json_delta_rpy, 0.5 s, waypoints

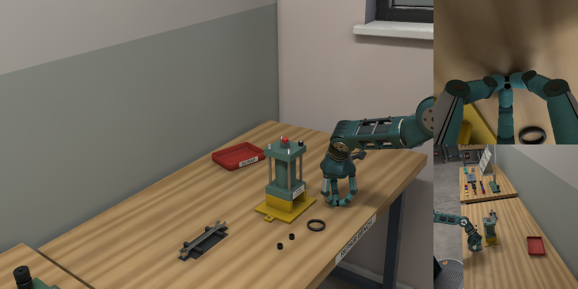R 428 85 15, -1 0 -100, -94 33 1, 7, tips 0 -10 152, 12 7 151, -9 5 152. Base. Camera -562 748 729, 87 -28 -41, -33 -94 -7

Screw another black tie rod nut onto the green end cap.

{"arm": {"position": {"x": 0.7, "y": 3.3, "z": 55.5}, "rotation": {"roll": -0.2, "pitch": -0.3, "yaw": -5.4}, "grip": 0.10, "thumb": {"thumb_x": 0.0, "thumb_y": 20.0, "thumb_z": -13.0}, "index": {"index_x": -26.4, "index_y": -15.6, "index_z": -19.5}, "middle": {"middle_x": 27.4, "middle_y": -15.7, "middle_z": -21.4}}, "base": {"forward": -0.2, "left": 0.0, "turn_left": 0.0}}
